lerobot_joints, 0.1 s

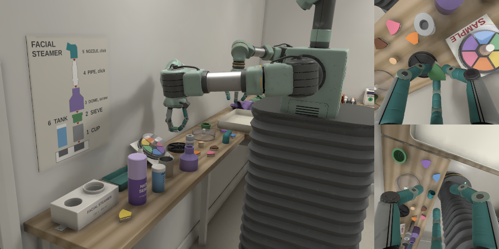R joints 96 64 -89 122 -123 116 30, 404 -315 199, 0 0 -100, -98 19 0, 62, tips 0 -39 146, 34 19 146, -34 19 146. L joints 83 17 -85 83 -134 113 119, 540 53 118, -1 0 -100, 0 100 0, 27, tips 0 21 146, 18 -10 147, -20 -11 147. Torso joints 366. Base. Camera -87 1177 502, 43 -86 -28, -89 -46 4
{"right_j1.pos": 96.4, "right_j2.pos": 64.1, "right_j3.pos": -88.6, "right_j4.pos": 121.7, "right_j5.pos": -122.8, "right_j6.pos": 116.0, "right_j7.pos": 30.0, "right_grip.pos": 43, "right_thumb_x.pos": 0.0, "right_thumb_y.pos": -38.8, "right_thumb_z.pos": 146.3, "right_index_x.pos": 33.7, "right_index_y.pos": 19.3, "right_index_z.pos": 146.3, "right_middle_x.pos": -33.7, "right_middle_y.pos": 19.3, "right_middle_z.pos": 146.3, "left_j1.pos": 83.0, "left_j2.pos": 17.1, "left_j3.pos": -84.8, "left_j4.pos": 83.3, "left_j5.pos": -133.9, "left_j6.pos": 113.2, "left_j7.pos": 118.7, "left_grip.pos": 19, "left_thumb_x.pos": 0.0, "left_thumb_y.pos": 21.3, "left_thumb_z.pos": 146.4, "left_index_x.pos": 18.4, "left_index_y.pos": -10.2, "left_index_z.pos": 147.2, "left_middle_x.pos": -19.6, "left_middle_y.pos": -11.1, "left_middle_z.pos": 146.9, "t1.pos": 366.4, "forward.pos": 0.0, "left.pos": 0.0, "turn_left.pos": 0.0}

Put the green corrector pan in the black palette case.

{"right_j1.pos": 96.4, "right_j2.pos": 64.1, "right_j3.pos": -88.5, "right_j4.pos": 121.8, "right_j5.pos": -122.8, "right_j6.pos": 116.0, "right_j7.pos": 30.1, "right_grip.pos": 43, "right_thumb_x.pos": 0.0, "right_thumb_y.pos": -38.4, "right_thumb_z.pos": 146.4, "right_index_x.pos": 34.1, "right_index_y.pos": 19.4, "right_index_z.pos": 146.2, "right_middle_x.pos": -34.1, "right_middle_y.pos": 19.4, "right_middle_z.pos": 146.2, "left_j1.pos": 77.3, "left_j2.pos": 12.1, "left_j3.pos": -85.5, "left_j4.pos": 77.1, "left_j5.pos": -137.2, "left_j6.pos": 108.1, "left_j7.pos": 122.1, "left_grip.pos": 9, "left_thumb_x.pos": 0.0, "left_thumb_y.pos": 16.3, "left_thumb_z.pos": 144.4, "left_index_x.pos": 10.9, "left_index_y.pos": -6.0, "left_index_z.pos": 144.1, "left_middle_x.pos": -12.2, "left_middle_y.pos": -6.8, "left_middle_z.pos": 143.8, "t1.pos": 366.4, "forward.pos": -0.1, "left.pos": 0.1, "turn_left.pos": 0.0}
